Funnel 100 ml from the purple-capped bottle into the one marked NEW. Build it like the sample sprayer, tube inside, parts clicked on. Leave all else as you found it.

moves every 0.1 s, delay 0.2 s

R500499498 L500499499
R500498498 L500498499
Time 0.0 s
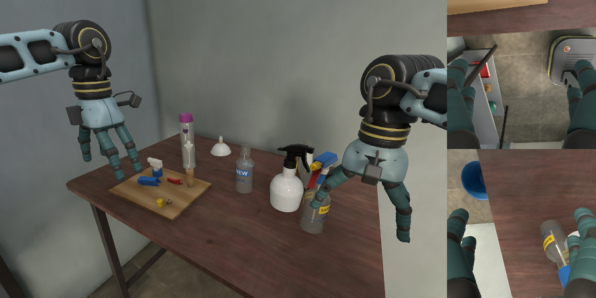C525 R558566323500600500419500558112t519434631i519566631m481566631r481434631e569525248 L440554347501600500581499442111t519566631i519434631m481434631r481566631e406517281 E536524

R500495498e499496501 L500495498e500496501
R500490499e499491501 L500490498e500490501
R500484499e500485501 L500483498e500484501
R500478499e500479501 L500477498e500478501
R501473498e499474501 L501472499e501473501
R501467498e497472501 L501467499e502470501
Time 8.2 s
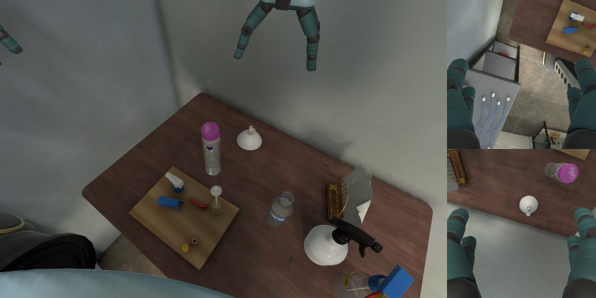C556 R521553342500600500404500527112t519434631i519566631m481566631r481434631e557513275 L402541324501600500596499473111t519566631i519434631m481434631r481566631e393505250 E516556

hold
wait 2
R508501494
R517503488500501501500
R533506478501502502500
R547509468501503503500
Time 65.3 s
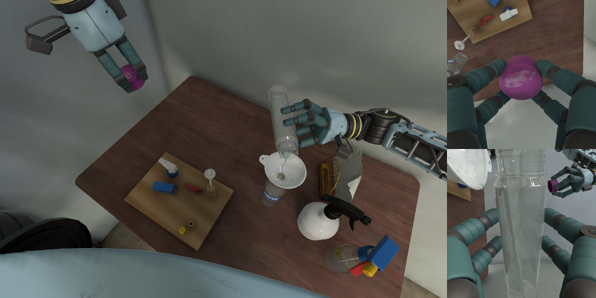C558 R535600325400500500500400508041t519471630i519528631m481528630r481472631e612570258 L455568332514598510441500580029t519522630i519477630m481483630r481517630e387542287 E514558

Li504546466m504540473r504460472
Li504546466m504540473r504460472
Li504546466m504540473r504460472
R500498499501500500500 Li504546466m504540473r504460472
Li504546466m504540473r504460472
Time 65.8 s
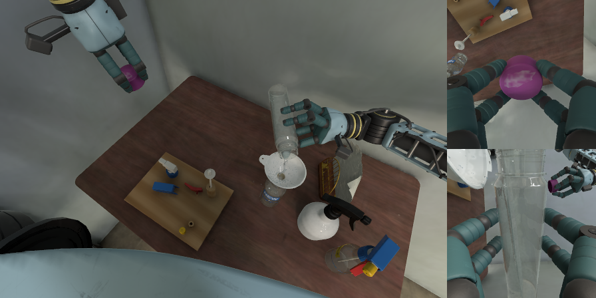C558 R535600326400500500500400507041t519471630i519528631m481528630r481472631e611570258 L455568332514598510441500580029t519522630i519477630m481483630r481517630e387542287 E514558

Li504546466m504540473r504460472
Li504546466m504540474r504460473
R500499498501500500500 Li504546466m504540474r504460473
Li504546466m504540474r504460473
Li504546465m504540473r504460472
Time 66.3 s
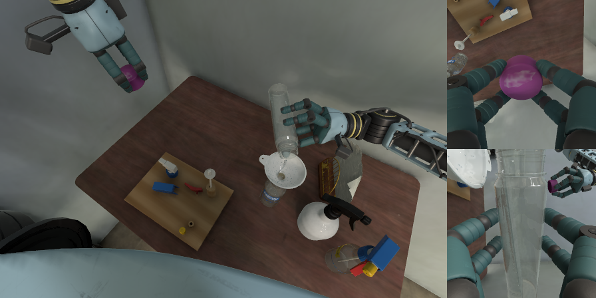C558 R535599326400500500500400507041t519471630i519528631m481528630r481472631e611570258 L455568332514598510441500580029t519522630i519477630m481483630r481517630e387542287 E514558

Li504546465m504540473r504460472
Li504546466m504540474r504460473
R500499499501500500500 Li504546466m504540474r504460473
Li504546466m504540474r504460473
Li504546466m504540474r504460473
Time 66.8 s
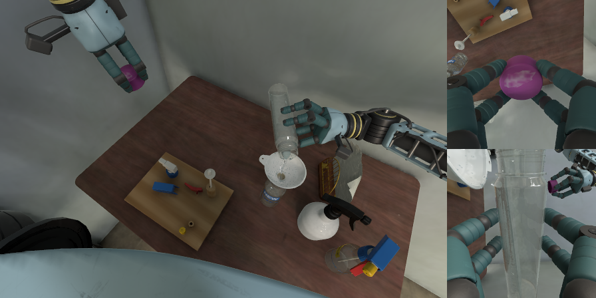C558 R535599325400500500500400506041t519471630i519528631m481528630r481472631e612570258 L455568332514598510441500580029t519522630i519477630m481483630r481517630e387542287 E514558

Li504546466m504540474r504460473
Li504546466m504540474r504460473
Li504546465m504540473r504460472
R500499499501500500500 Li504546465m504540473r504460472
Li504546466m504540474r504460473
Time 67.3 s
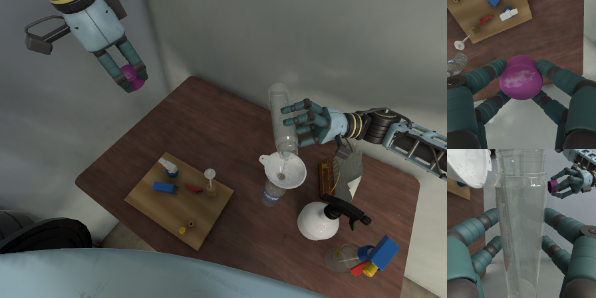C558 R535599326400500500500400506041t519471630i519528631m481528630r481472631e612570258 L455568332514598510441500580029t519522630i519477630m481483630r481517630e387542287 E514558

Li504546466m504540474r504460473
Li504546465m504540473r504460472
R500499498501500500500 Li504546465m504540473r504460472
Li504546465m504540473r504460472
Li504546466m504540474r504460473
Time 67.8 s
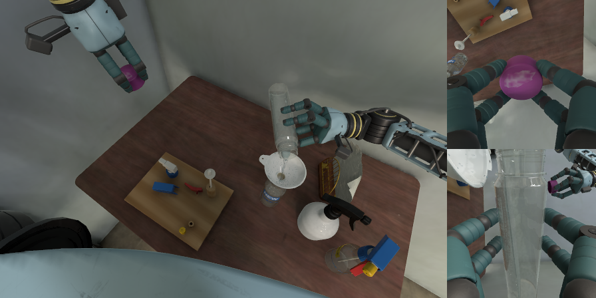C558 R535599326400500500500400505041t519471630i519528631m481528630r481472631e611570258 L455568332514598510441500580029t519522630i519477630m481483630r481517630e387542287 E514558

Li504546466m504540474r504460473
Li504546465m504540473r504460472
R501499499501500500500 Li504546465m504540473r504460472
Li504546466m504540474r504460473
Li504546466m504540474r504460473
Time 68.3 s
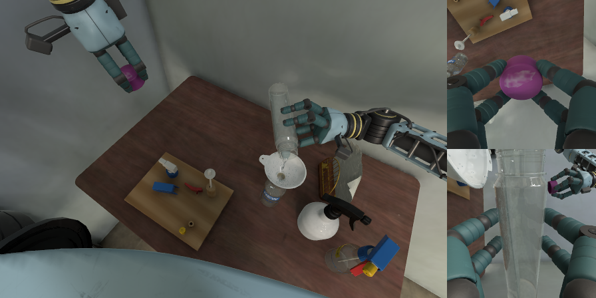C558 R535599325400500500500400505041t519471630i519528631m481528630r481472631e612570258 L455568332514598510441500580029t519522630i519477630m481483630r481517630e387542287 E514558

R500499499 Li504546465m505540473r504460472
Li504546465m505540473r504460472
R500498499501500500500 Li504546465m505540473r504460472
Li504546466m505540474r504460473
Li504546466m505540474r504460473
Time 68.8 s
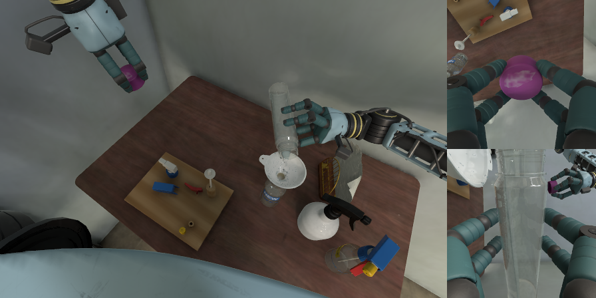C558 R535599326400500500500400504041t519471630i519528631m481528630r481472631e612570258 L455568332514598510441500580029t519522630i519477630m481483630r481517630e387542287 E514558

Li504546465m505540473r504460472
R500499498501500500500 Li504546465m505540473r505460472
Li504546465m505540473r505460472
Li504546465m505540473r505460472
Li504546465m505540474r505460473
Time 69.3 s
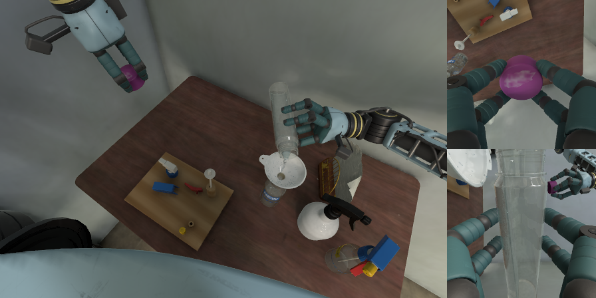C558 R535599326400500500500400503041t519471630i519528631m481528630r481472631e612570257 L455568332514598510441500580029t519522630i519477630m481483630r481517630e387542287 E514558

R500499499501500500500 Li504546465m505540474r505460473
Li504546465m505540474r505460473
Li504546465m505540473r505460472
Li504546465m505540473r505460472
Li504546465m505540474r505460473
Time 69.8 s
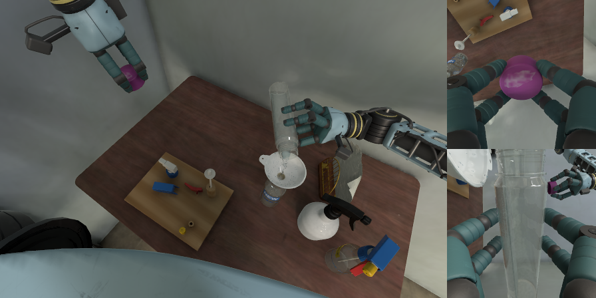C558 R535599326400500500500400502041t519471630i519528631m481528630r481472631e612570257 L455568332514598510441500580029t519522630i519477630m481483630r481517630e387542287 E514558

Li504546465m505540474r505460473
Li504546465m505540474r505460473
R500500499499500500500 Li504546465m505540474r505460473
R500501499495500500500 Li504546465m505540474r505460473
R500503500491500500500 Li504546465m505540474r505460473
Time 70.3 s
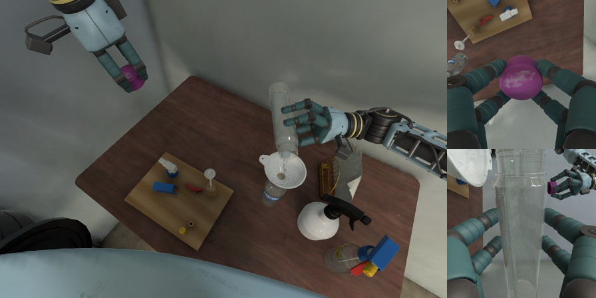C558 R535599326400500500500400502041t519471630i519528631m481528630r481472631e612570257 L455568332514598510441500580029t519522630i519477630m481483630r481517630e387542287 E514558

Li504546465m505540474r505460473
R500502499495500500500 Li504546465m505540474r505460473
Li504546465m505540474r505460473
Li504546465m505540474r505460473
Li504546465m505540474r505460473
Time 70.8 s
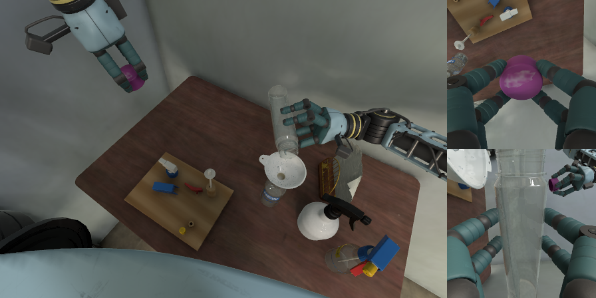C558 R535600326400500500500401511041t519471630i519528631m481528630r481472631e611570258 L455568332514598510441500580029t519522630i519477630m481483630r481517630e387542287 E514558

R500499499 Li504546465m505540474r505460473
Li504546465m505540474r505460473
Li504546465m505540474r505460473
Li504546465m505540474r505460473
Li504546465m505540474r505460473
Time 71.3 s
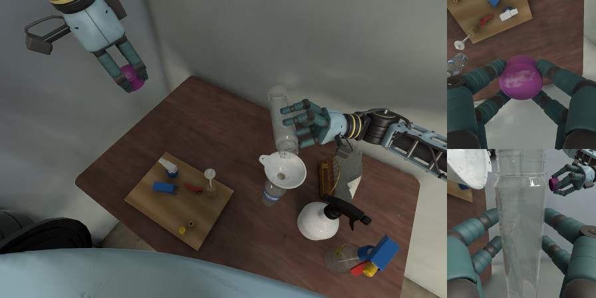C558 R535600326400500500500401511041t519471630i519528631m481528630r481472631e611570258 L455568332514598510441500580029t519522630i519477630m481483630r481517630e387542287 E514558

Li504546465m505540474r505460473
Li504546465m505540474r505460473
Li504546465m505540474r505460473
Li504546465m505540474r505460473
Li504546465m505540474r505460473
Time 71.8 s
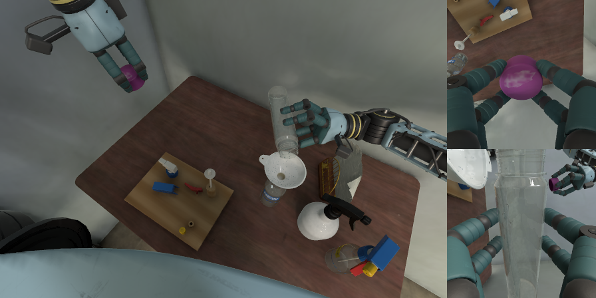C558 R535600326400500500500401511041t519471630i519528631m481528630r481472631e611570258 L455568332514598510441500580029t519522630i519477630m481483630r481517630e387542287 E514558

Li504546465m505540474r505460473
Li504546465m505540474r505460473
Li504546465m505540474r505460473
Li504546465m505540474r505460473
Li504546465m505540474r505460473
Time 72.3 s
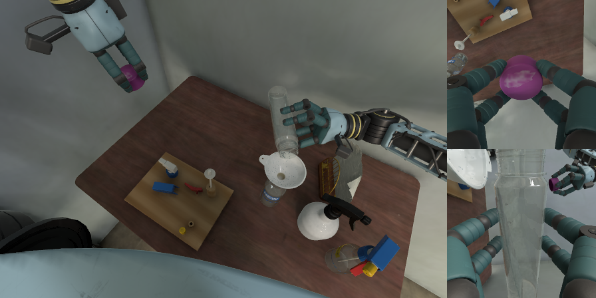C558 R535600326400500500500401511041t519471630i519528631m481528630r481472631e611570258 L455568332514598510441500580029t519522630i519477630m481483630r481517630e387542287 E514558

Li504546465m505540474r505460473
Li504546465m505540474r505460473
Li504546465m505540474r505460473
Li504546465m505540474r505460473
Li504546465m505540474r505460473
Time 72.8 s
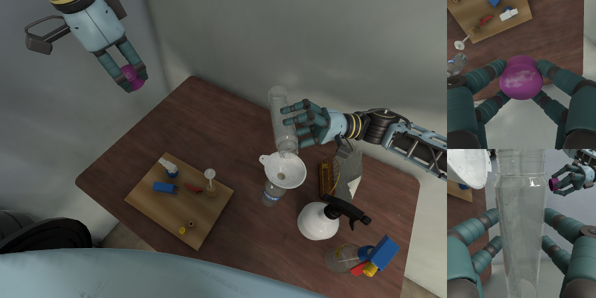C558 R535600326400500501500401511041t519471630i519528631m481528630r481472631e611570258 L455568332514598510441500580029t519522630i519477630m481483630r481517630e387542287 E514558

Li504546465m505540474r505460473
Li504546465m505540474r505460473
Li504546465m505540474r505460473
Li504546465m505540474r505460473
Li504546465m505540474r505460473
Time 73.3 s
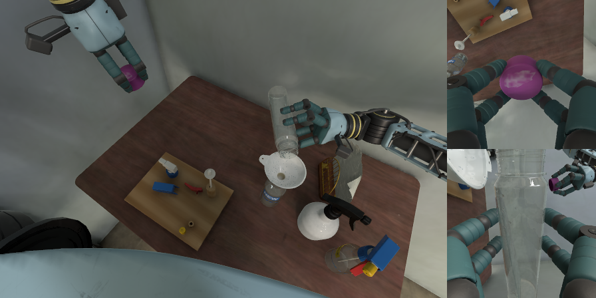C558 R535600326400500501500401511041t519471630i519528631m481528630r481472631e611570258 L455568332514598510441500580029t519522630i519477630m481483630r481517630e387542287 E514558

Li504546465m505540474r505460473
Li504546465m505540474r505460473
Li505546465m505540474r505460473
Li505546465m505540474r505460473
Li505546465m505540474r505460473
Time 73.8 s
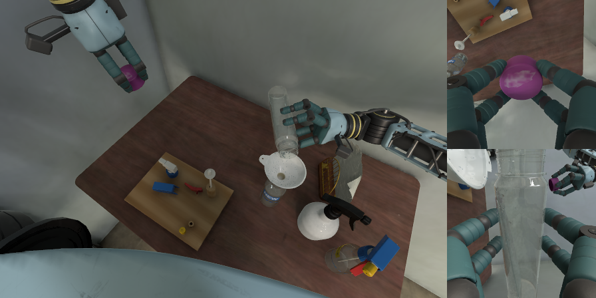C558 R535600326400500501500401511041t519471630i519528631m481528630r481472631e611570258 L455568332514598510441500580029t519522630i519477630m481483630r481517630e387542287 E514558

Li505546465m505540474r505460473
Li505546464m505540474r505460472
Li505546464m505540474r505460472
Li505546465m505540474r505460473
Li505546465m505540474r505460473
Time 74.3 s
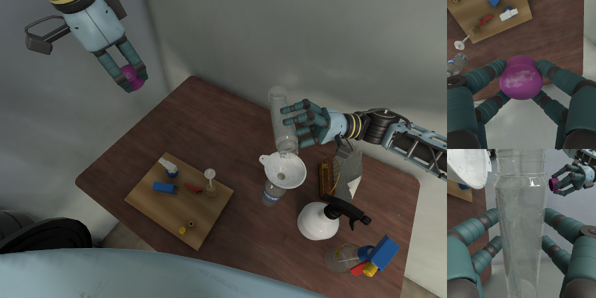C558 R535600326400500501500401511041t519471630i519528631m481528630r481472631e611570258 L455568332514598510441500580029t519522630i519477630m481483630r481517630e387542287 E514558

Li505546465m506540474r505460473
Li505546465m506540474r505460473
Li505546465m506540474r505460473
Li505546465m506540474r505460473
Li505546465m506540474r505460473
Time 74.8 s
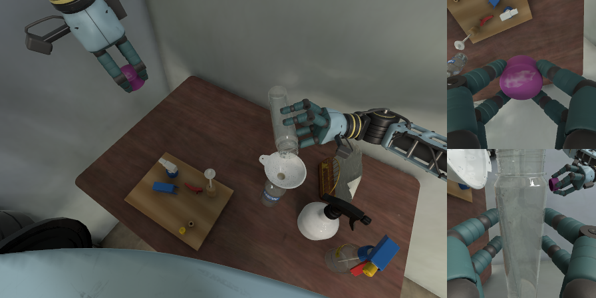C558 R535600326400500501500401511041t519471630i519528631m481528630r481472631e611570258 L455568332514598510441500580029t519522630i519477630m481483630r481517630e387542287 E514558

Li505546465m506540474r505460473
Li505546465m506540474r505460473
Li505546465m506540474r505460473
Li505546465m506540474r506460473
Li505546465m506540474r506460473
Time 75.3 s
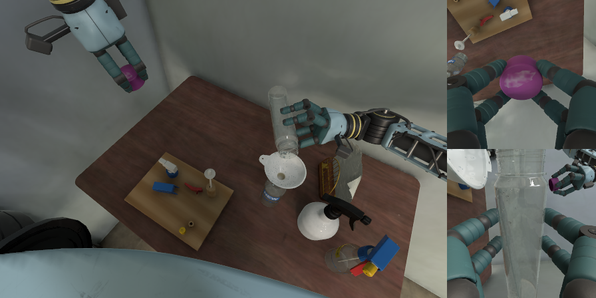C558 R535600326400500501500401511041t519471630i519528631m481528630r481472631e611570258 L455568332514598510441500580029t519522630i519477630m481483630r481517630e387542287 E514558

Li505546465m506540474r506460473
Li505546465m506540474r506460473
Li505546465m506540474r506460473
Li505546465m506540474r506460473
Li505546465m506540474r506460473
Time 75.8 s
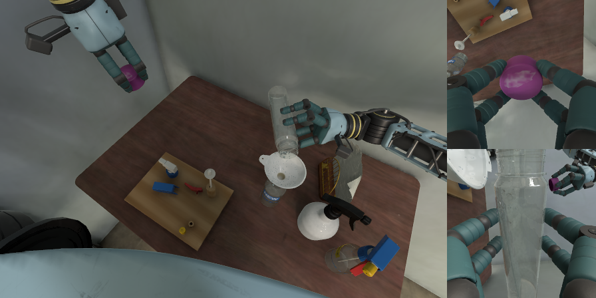C558 R535600326400500501500401511041t519471630i519528631m481528630r481472631e611570258 L455568332514598510441500580029t519522630i519477630m481483630r481517630e387542287 E514558

Li505546465m506540474r506460473
Li505546465m506540474r506460473
Li505546465m506540474r506460473
Li505546465m506540474r506460473
Li505546465m506540474r506460473
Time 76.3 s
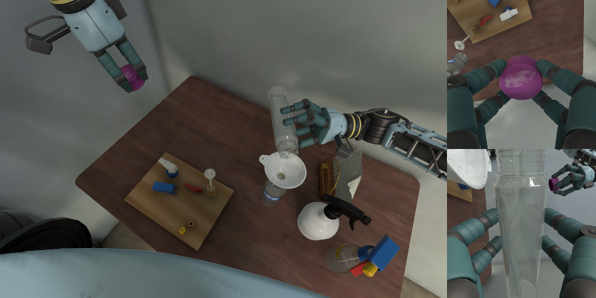C558 R535600326400500501500401511041t519471630i519528631m481528630r481472631e611570258 L455568332514598510441500580029t519522630i519477630m481483630r481517630e387542287 E514558

Li505546465m506540474r506460473
Li505546465m506540474r506460473
Li505546465m506540474r506460473
Li505546464m506540474r506460472
Li505546464m506540474r506460472
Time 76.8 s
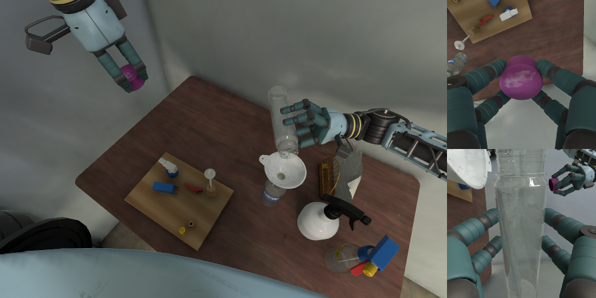C558 R535600326400500501500401511041t519471630i519528631m481528630r481472631e611570258 L455568332514598510441500580029t519522630i519477630m481483630r481517630e387542287 E514558

Li505546465m506540474r506460473
R500499499501500500500 Li505546465m506540474r506460473
R500498498502500500500 Li505546465m506540474r506460473
R500498498503500500500 Li505546465m506540474r506460473
R500498498504500500500 Li505546465m506540474r506460473
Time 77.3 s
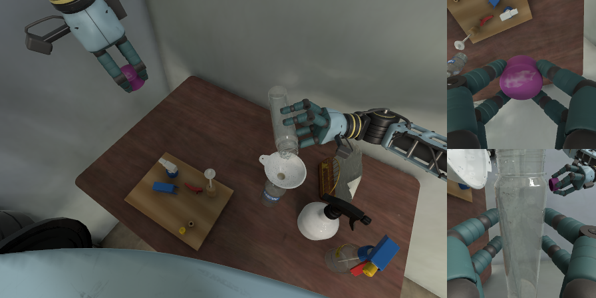C558 R535600326400500501500401511041t519471630i519528631m481528630r481472631e611570258 L455568332514598510441500580029t519522630i519477630m481483630r481517630e387542287 E514558

R500498498 Li505546465m506540474r506460473
R500497499504499500500 Li505546465m506540474r506460473
Li505546465m506540474r506460473
R500497499504500500500 Li505546465m506540474r506460473
R500498498503500500500 Li505546465m506540474r506460473
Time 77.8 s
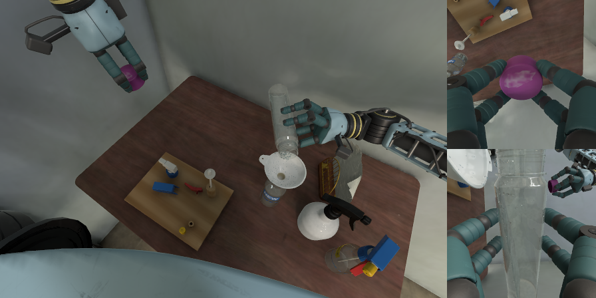C558 R535599326400500500500400507041t519471630i519528631m481528630r481472631e611570258 L455568332514598510441500580029t519522630i519477630m481483630r481517630e387542287 E514558

R500498498503500500500 Li505546465m506540474r506460473
Li505546465m506540474r506460473
R500498498502500500500 Li505546465m506540474r506460473
Li505546464m506540474r506460472
Li505546464m506540474r506460472
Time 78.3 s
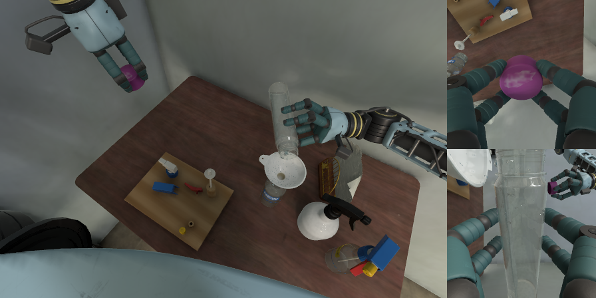C558 R535599326400500500500400503041t519471630i519528631m481528630r481472631e611570258 L455568332514598510441500580029t519522630i519477630m481483630r481517630e387542287 E514558

R500499499 Li505546465m506540474r506460473
Li505546465m506540474r506460473
Li505546465m506540474r506460473
R500499499501500500500 Li505546465m506540474r506460473
Li505546465m506540474r506460473
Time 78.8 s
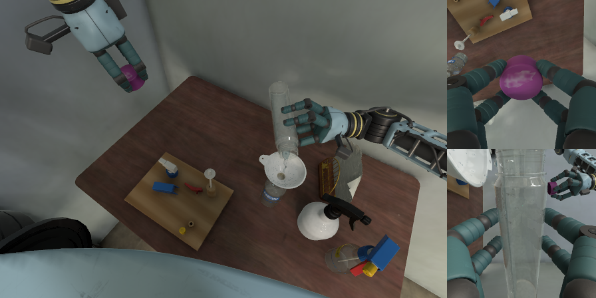C558 R535599326400500500500400502041t519471630i519528631m481528630r481472631e612570258 L455568332514598510441500580029t519522630i519477630m481483630r481517630e387542287 E514558

Li505546465m506540474r506460473
R500500499499500500500 Li505546464m506540474r506460472
R500501499497500500500 Li505546464m506540474r506460472
R500501499495500501500 Li505546465m506540474r506460473
R500501499495500501500 Li505546465m506540474r506460473
